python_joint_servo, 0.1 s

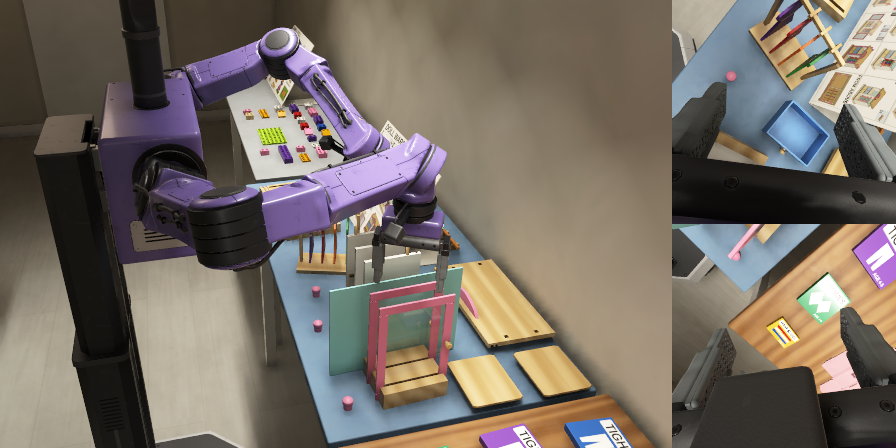R joints 155 72 30 113 -40 -105 4, 440 -371 348, 0 0 -100, 87 -50 0, 94. L joints 113 0 63 86 -25 -127 59, 444 46 294, -4 58 -81, 88 40 25, 94. Torso joints 828. Base. Camera 85 -1226 962, 22 84 -49, 97 -25 1
right.servo_j([2.700, 1.250, 0.521, 1.967, -0.704, -1.834, 0.063])
right.gripper.move(0.094)
left.servo_j([1.965, 0.003, 1.098, 1.496, -0.433, -2.224, 1.038])
left.gripper.move(0.094)
torso.move(0.828)
base.move(0.000, 0.000, 0.000)

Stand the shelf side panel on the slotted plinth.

right.servo_j([2.698, 1.249, 0.522, 1.966, -0.704, -1.832, 0.062])
left.servo_j([1.842, 0.066, 1.328, 1.490, -0.592, -2.147, 1.418])
